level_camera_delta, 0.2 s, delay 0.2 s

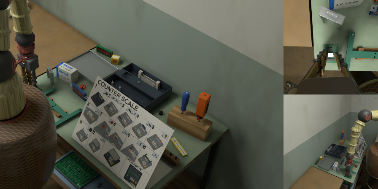R -430 1333 1537, 0 100 1, 77 0 -63, 32. Base. Camera 1367, 5 66 75, 100 -8 0

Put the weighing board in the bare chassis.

R500500500500500500479 B500500500
